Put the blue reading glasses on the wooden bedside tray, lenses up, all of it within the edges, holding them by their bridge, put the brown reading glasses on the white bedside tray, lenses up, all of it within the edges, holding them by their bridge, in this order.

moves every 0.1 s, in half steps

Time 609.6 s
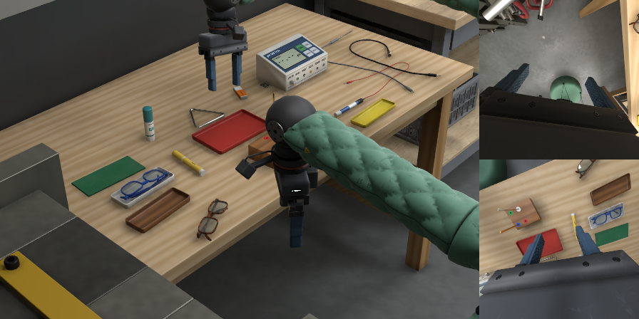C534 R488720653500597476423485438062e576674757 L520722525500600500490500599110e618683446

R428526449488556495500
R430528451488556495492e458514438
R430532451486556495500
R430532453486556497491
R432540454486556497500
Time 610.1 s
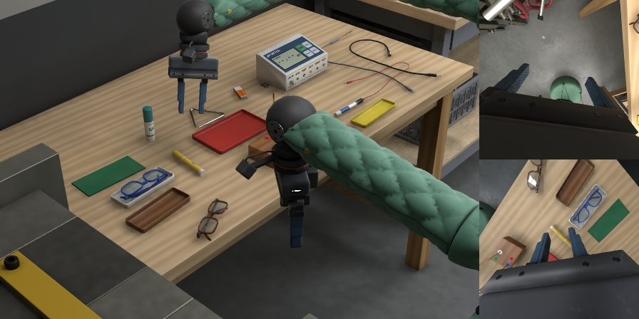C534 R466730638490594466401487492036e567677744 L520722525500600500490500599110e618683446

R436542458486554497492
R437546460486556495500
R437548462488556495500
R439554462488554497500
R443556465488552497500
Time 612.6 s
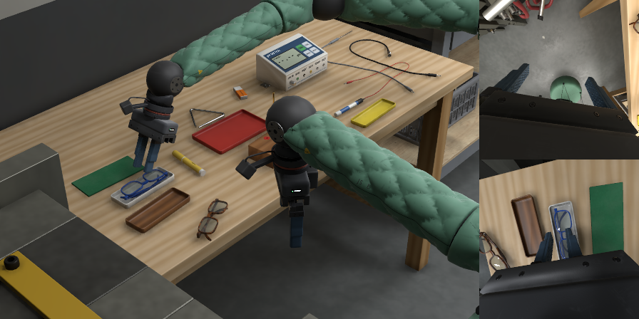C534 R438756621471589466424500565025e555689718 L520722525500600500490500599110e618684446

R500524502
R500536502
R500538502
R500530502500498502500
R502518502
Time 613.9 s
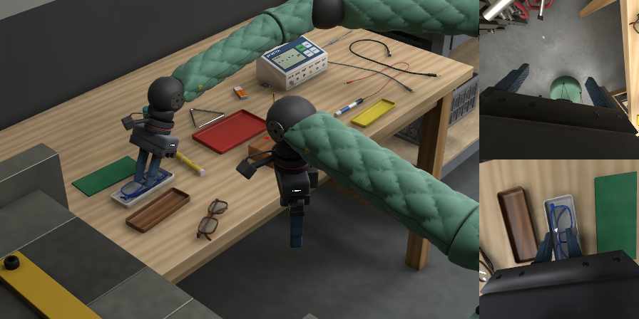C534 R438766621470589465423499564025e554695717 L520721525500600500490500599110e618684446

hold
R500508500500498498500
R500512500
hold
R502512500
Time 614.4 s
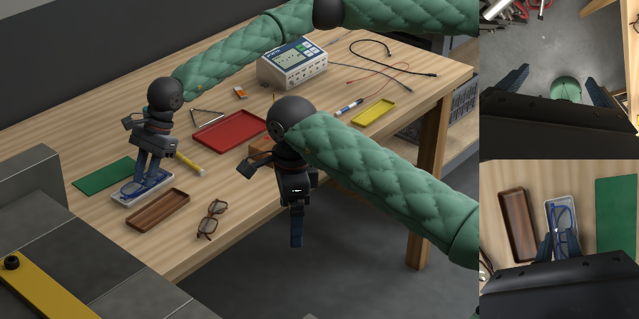C534 R438766621470589465422499563025e554696716 L520722525500600500490500599110e618684446

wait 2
R504506500
R504500500
R504494500500504498500
R506490501500510498500
R506490503
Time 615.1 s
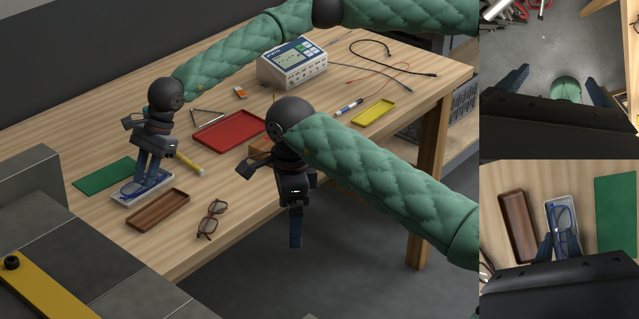C534 R438765621470589466425500566025e554694716 L520722525500600500490500599110e618684446

R504490502498504500500
hold
R502496502500500500500
hold
R502498500
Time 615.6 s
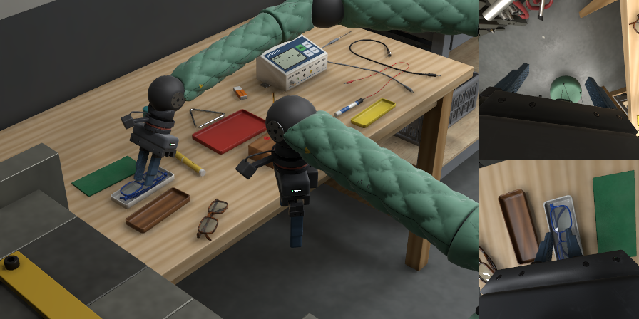C534 R438765621470589466426500567025e554694717 L520722525500600500490500599110e618684446

R504500500500500500475
hold
hold
hold
R502494502
R502484502
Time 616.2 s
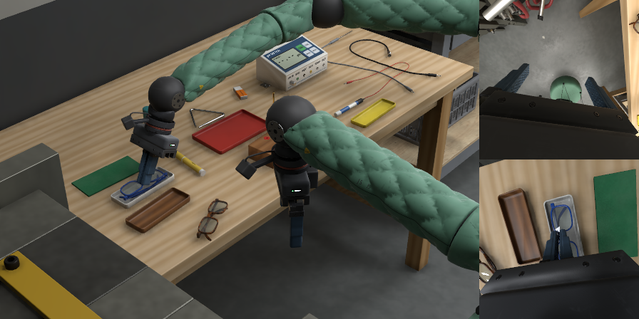C534 R438765621470589466426500567005e554694717 L520722525500600500490500599110e618684446

R502468500
R507448493
R516434477500498500500
R531450451500496500500e491484467
R543476428500494500500e488492457
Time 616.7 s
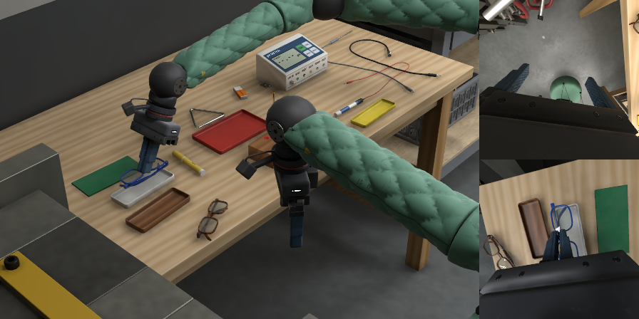C534 R441753615470589466425500566005e554688716 L520721525500600500490500599110e618683446

R545506424500494500500e486508453
R538520435e488518455
R531524451498496500500
R518518476
R509506493
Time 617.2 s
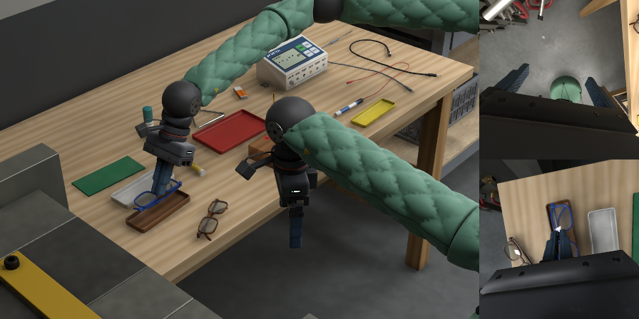C534 R450758600471589465422500563005e553688711 L520722525500600500490500599110e618683446

hold
hold
R502498500
R502498500
hold
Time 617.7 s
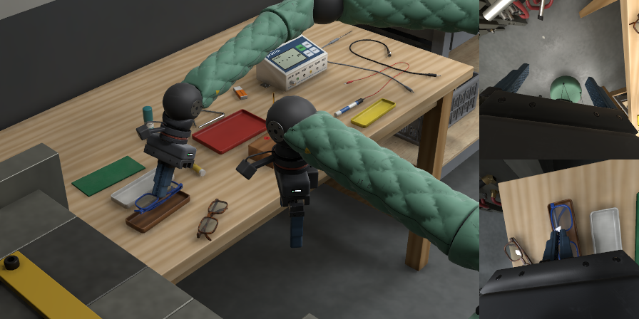C534 R450759599471589464422500563005e552688710 L520722525500600500490500599110e618683446

R502500502
R502506502
R504516502
R504524500
R502522500
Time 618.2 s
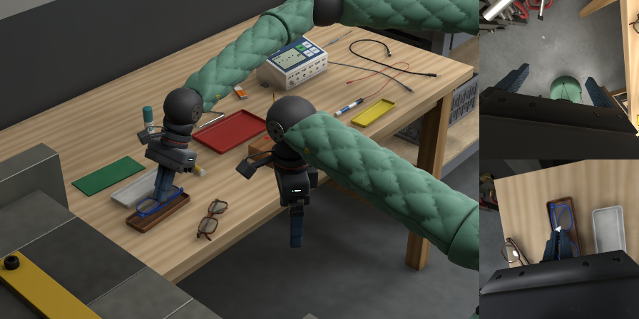C534 R450762599472589464422500563005e552690710 L520722525500600500490500599110e618683446

R500516502
R502508502
hold
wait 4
R502496500
hold
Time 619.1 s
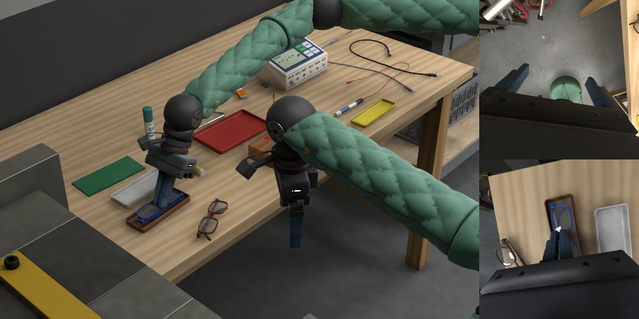C534 R450765599471589464422500563005e552692709 L520722525500600500490500599110e618683446

hold
hold
R502496502500500500510
R502496502500500500508
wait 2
R504486500
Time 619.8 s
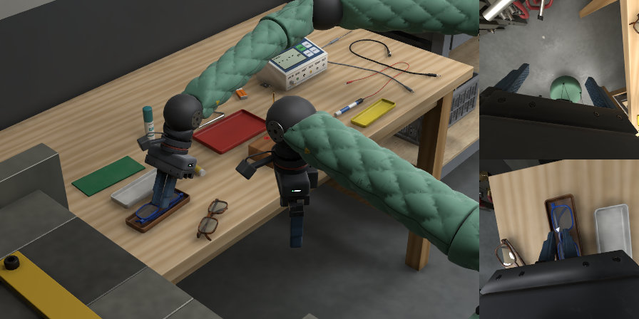C534 R450765599472589465422500563015e552692709 L520722525500600500490500599110e618683446

R506466501
R512454499500500500511
R520452496
R523466494
R512484499
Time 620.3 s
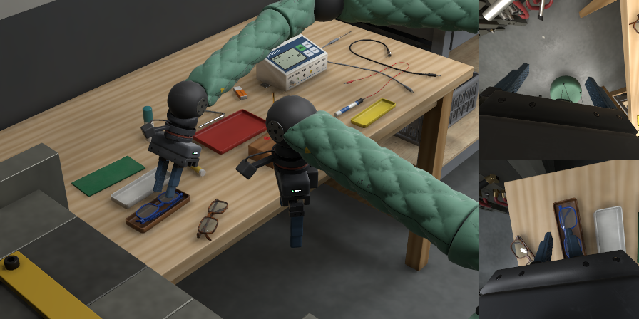C534 R453756597471589465422500563026e553687711 L520721525500600500490500599110e618683446

hold
hold
R502496502
hold
hold
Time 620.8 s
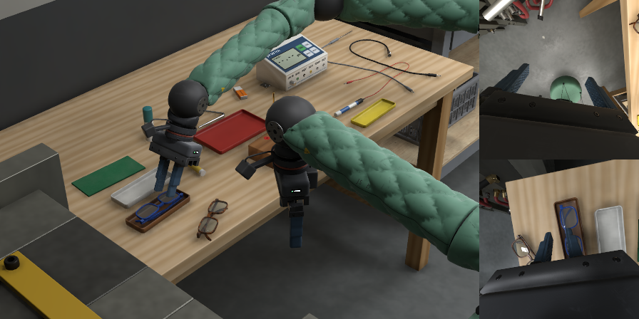C534 R453756597472589465422500563026e553686711 L520722525500600500490500599110e618683446

hold
hold
R516496497500492500500
R535494491500480500500
R560492485500472502500
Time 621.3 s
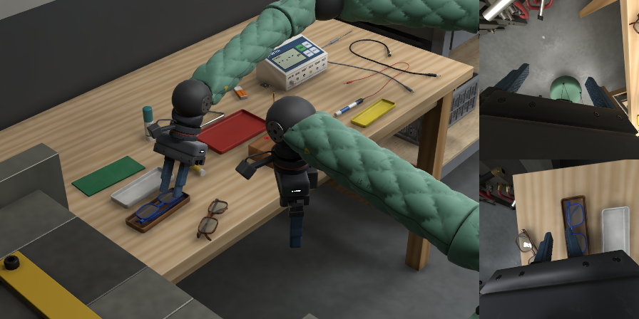C534 R458756596475589462417500555026e553687713 L520722525500600500490500599110e618683446

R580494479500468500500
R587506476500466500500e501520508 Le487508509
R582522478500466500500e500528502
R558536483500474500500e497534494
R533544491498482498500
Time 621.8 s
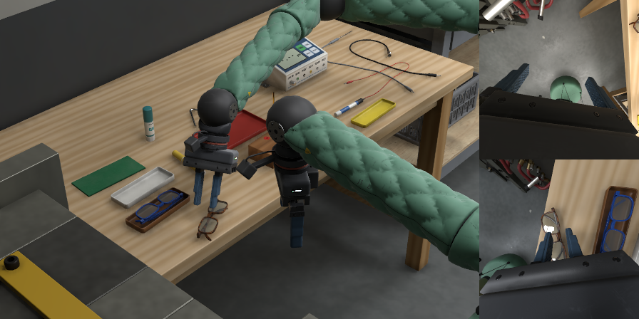C534 R477761590485589457405499530026e555690718 L520722525500600500490500599110e618684446

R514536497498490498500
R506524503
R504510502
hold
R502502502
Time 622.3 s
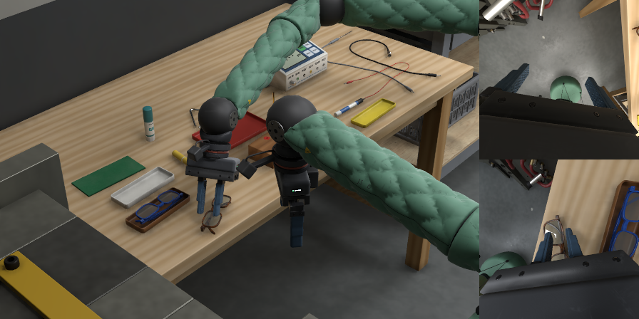C534 R478766590488589456404500528026e555694718 L520721525500600500490500599110e618684446

hold
R502500502
R502490502
R502480504
R505472513
R510476523500502500500
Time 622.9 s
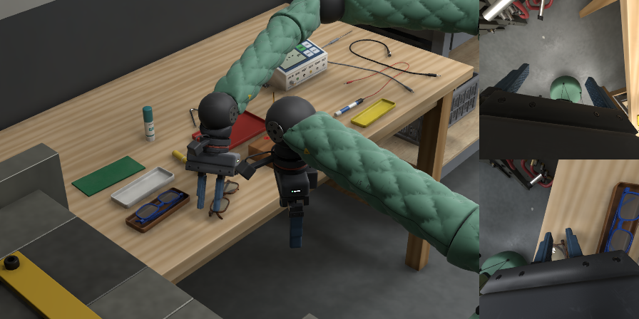C534 R478762592488589456404500528026e555692719 L520722525500600500490500599110e618684446

R512494527
R510512525500502500500
R507522515
R503520506
hold
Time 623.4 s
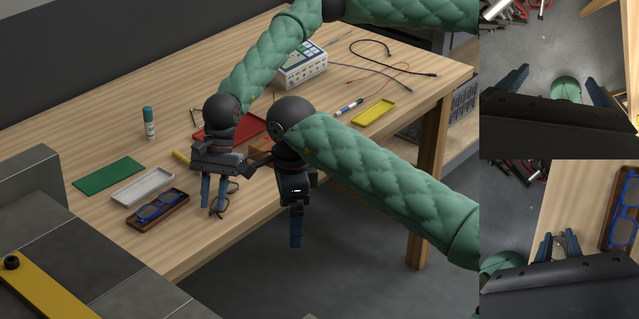C534 R480766595487589456404500529026e557693723 L520722525500600500490500599110e618684446

R502500502
hold
hold
R502486500
R504474504
R506468519
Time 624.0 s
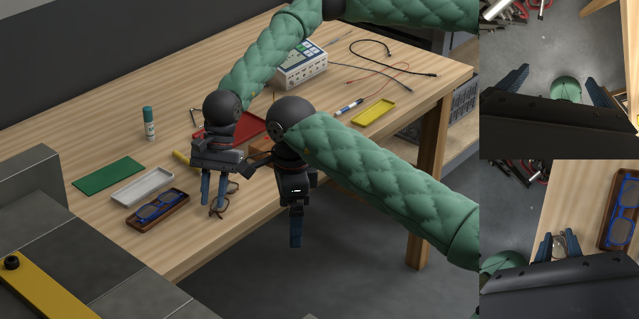C534 R480763596487589456404500529026e557693724 L520722525500600500490500599110e618684446

R511472535
R516484548
R519498552e511500531
R514504545500502500500e508502523
R511500533e507508515
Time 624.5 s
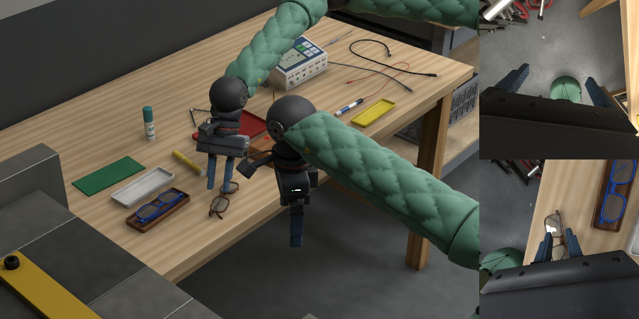C534 R483761607486589457405500530026e561690734 L520721525500600500490500599110e618684446

R509500515
hold
hold
R500506502
R502516504
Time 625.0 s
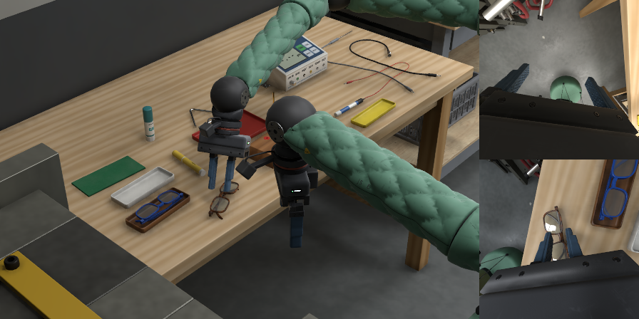C534 R484763608487589457405500530026e562690736 L520722525500600500490500599110e618684446

R502520504
R502516502
hold
hold
hold
R502498502500500500474
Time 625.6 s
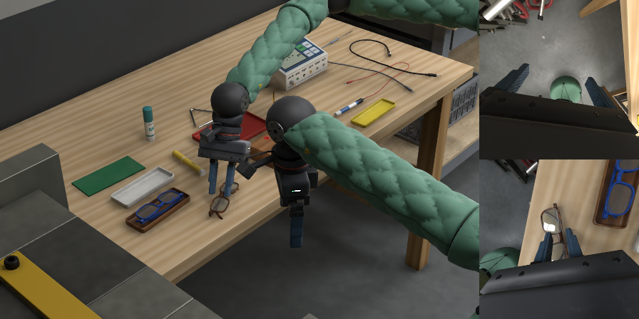C534 R484766609487589457405500530026e562692736 L520722525500600500490500599110e618684446

hold
hold
hold
hold
hold
R502490502
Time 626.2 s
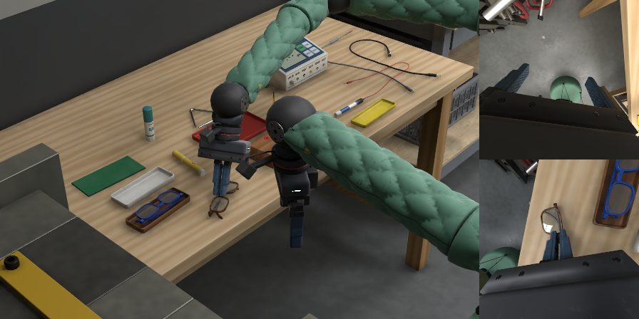C534 R484766609487589457405500530005e562693736 L520722525500600500490500599110e618684446

R502476502
R494454503
R481434508500502502500
R456438516500508500500
R425464527500518500500
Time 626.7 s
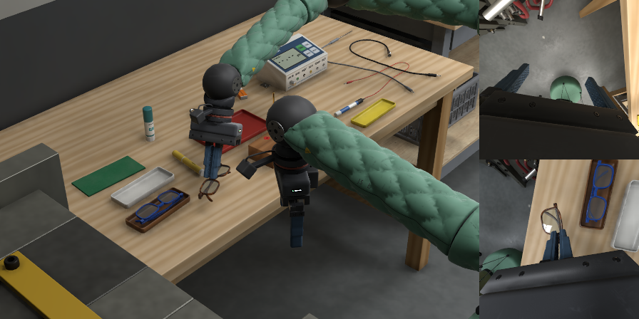C534 R477754611485589457406500534005e562688735 L521721525500600500490500599110e618684446

R405488533500522500500e480504456
R398496535500524500500 Le489502507
R396496535500524502500e477512446 L502496502
R398494535500526502500 Le489498507
R405504533500526502500
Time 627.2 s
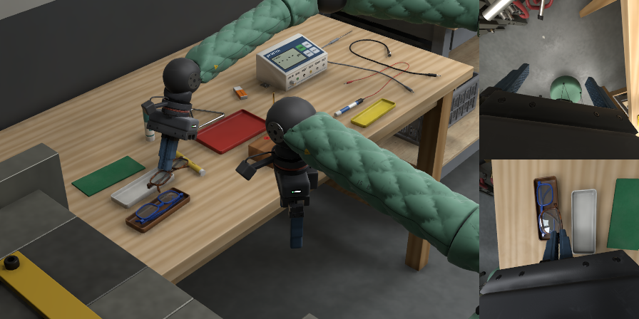C534 R449754620477589461416501554005e558688726 L520722525500600500490500599110e618684446

R411506532500524502500
R429522528502522502500
R454520518502516502500
R475512510500510502500
R493502505
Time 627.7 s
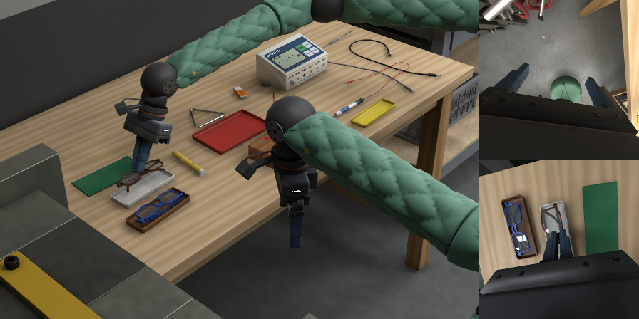C534 R435758624471589465424501565005e554690717 L520722525500600500490500599110e618683446

hold
hold
hold
R502506500
R500514500
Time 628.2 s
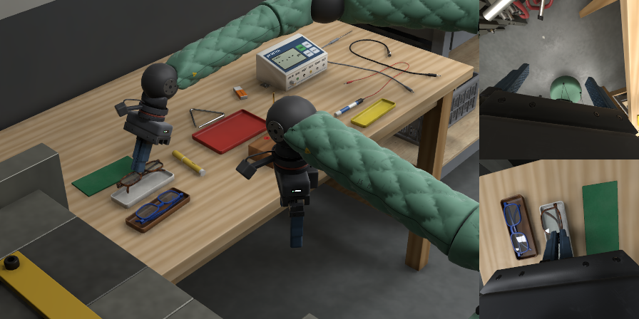C534 R435759624471589466424500565005e554691717 L520722525500600500490500599110e618683446

R500520500500498500500
R502524500
R502522502
R502514504
R502504502
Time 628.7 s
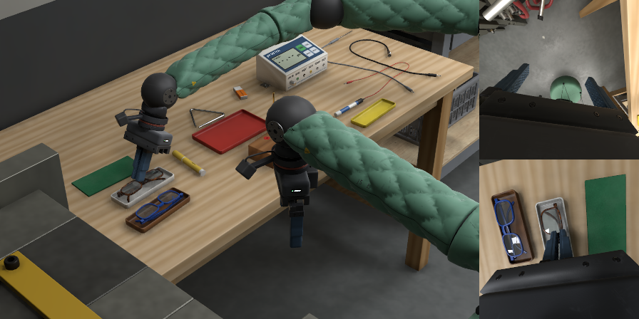C534 R434765624471589465424500565005e554694715 L520722525500600500490500599110e618683446

hold
hold
R502498502500500500510
R502498502500500500508
hold
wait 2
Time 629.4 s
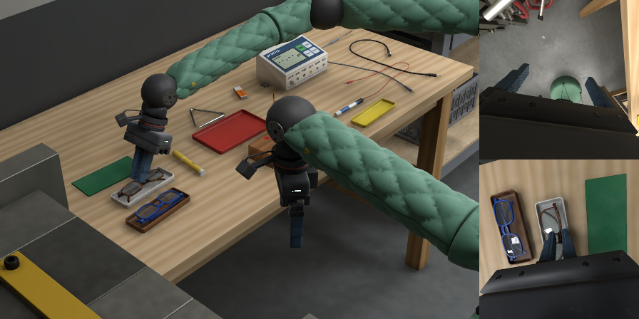C534 R434766624471589465424500565013e554694715 L520722525500600500490500599110e618683446

hold
R504486502
R504470502
R508448503500500500519
R518424502
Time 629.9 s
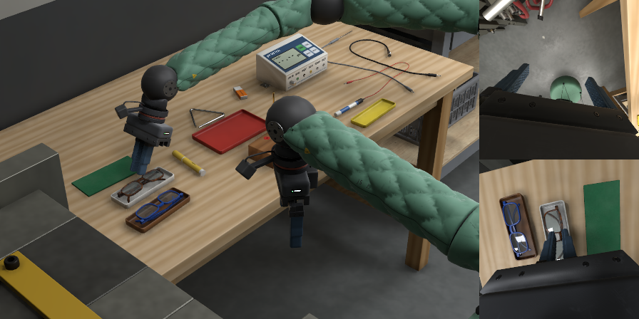C534 R435758624471589466424500565014e554691717 L520722525500600500490500599110e618683446

R530414501500500500540
R540412500500500500533
R540426502500500500535
R532446501
R520468500
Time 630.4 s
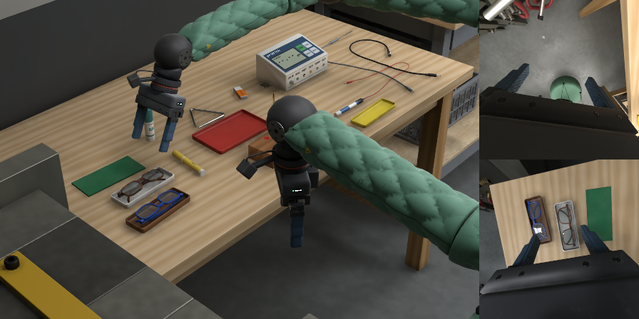C534 R444739624470589466424500565080e557681725 L521721525500600500490500599110e618683446

R508486501
hold
hold
hold
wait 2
R504498502
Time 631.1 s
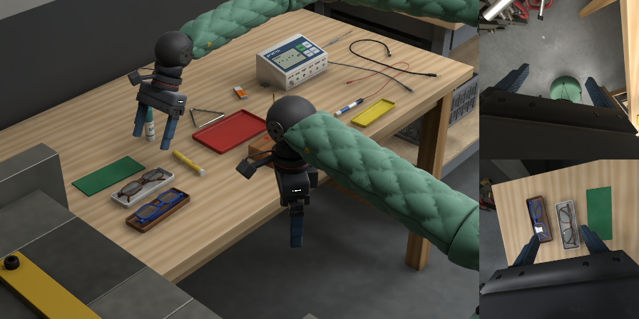C534 R444739624471589466424500565080e558680725 L520722525500600500490500599110e618683446

hold
hold
R502496502
hold
hold
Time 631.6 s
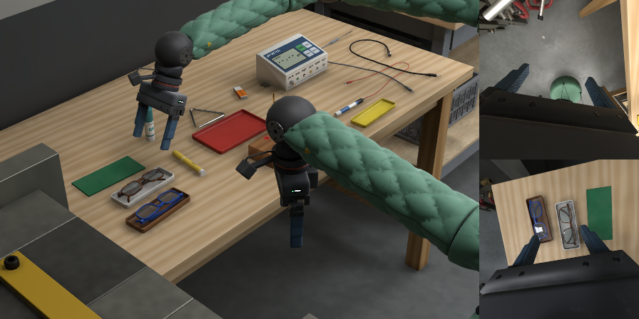C534 R444739624471589466424500565080e558680725 L520722525500600500490500599110e618683446

hold
hold
hold
hold
hold
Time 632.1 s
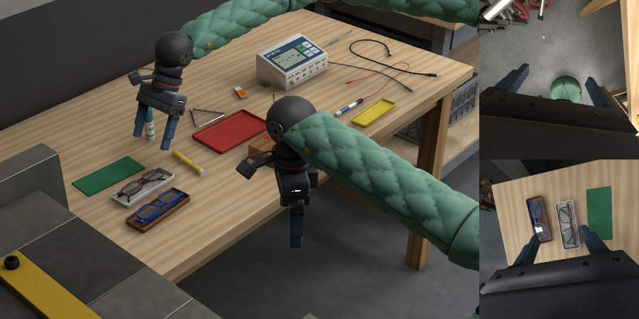C534 R444739624471589466424500565080e558680725 L520722525500600500490500599110e618683446

done
